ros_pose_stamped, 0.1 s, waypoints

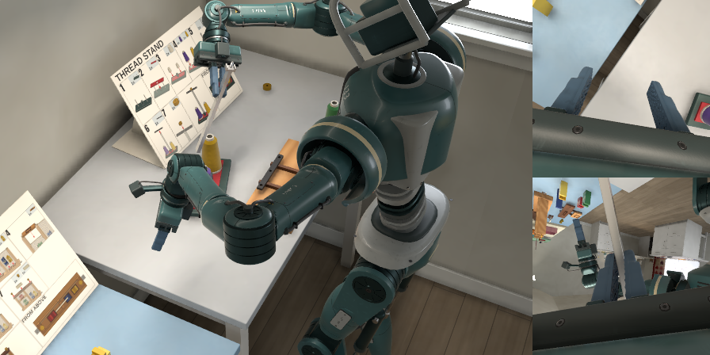R 464 60 320, -53 68 -50, -63 -72 -31, 9. L 367 426 203, 30 17 -94, 51 -86 0, 67. Base. Camera -412 1210 1404, 39 -61 -69, -84 -55 1
right_pose: {position: {x: 0.4644, y: 0.0596, z: 0.3196}, orientation: {x: -0.834, y: 0.233, z: 0.403, w: 0.296}}
right_gripper: {position: 0.0094}
left_pose: {position: {x: 0.3675, y: 0.4259, z: 0.2031}, orientation: {x: -0.950, y: -0.260, z: -0.168, w: 0.044}}
left_gripper: {position: 0.0671}
base: {forward: 0.0000, left: 0.0000, turn_left: 0.000}

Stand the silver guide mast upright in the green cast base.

right_pose: {position: {x: 0.4784, y: 0.0741, z: 0.2996}, orientation: {x: -0.787, y: 0.333, z: 0.434, w: 0.286}}
right_gripper: {position: 0.0000}
left_pose: {position: {x: 0.3682, y: 0.4253, z: 0.2035}, orientation: {x: -0.951, y: -0.257, z: -0.169, w: 0.043}}
base: {forward: -0.0006, left: 0.0000, turn_left: 0.001}
